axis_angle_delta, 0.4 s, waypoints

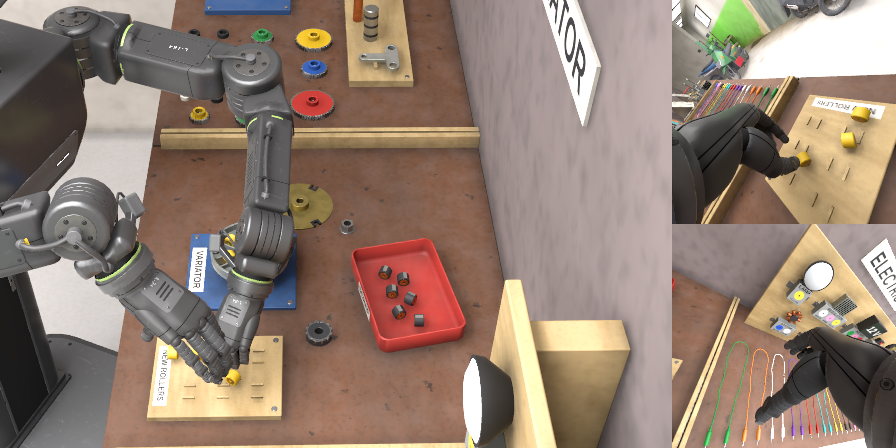R 561 -308 342, 0 0 -100, 100 0 0, 81, tips 13 -10 103, 18 89 104, 3 90 105, -11 90 102, -24 88 86. L 497 -119 68, 0 0 -100, 8 100 0, 13, tips 13 -21 104, 13 -57 106, 5 -37 62, -8 -34 56, -18 -33 50. Base. Camera 979 -905 1235, -27 66 -70, 92 39 1

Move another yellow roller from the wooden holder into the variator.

right position: 0.0 0.0 0.0
left position: 0.3 0.4 -3.5; rotation: -0.78 0.00 0.62 0.8; gripper: 1.3; thumb: 0.0 0.0 0.0; index: 0.0 0.0 0.0; middle: 0.0 0.0 0.0; little: 0.0 -0.1 -0.1
base: 0.0 0.0 0.0
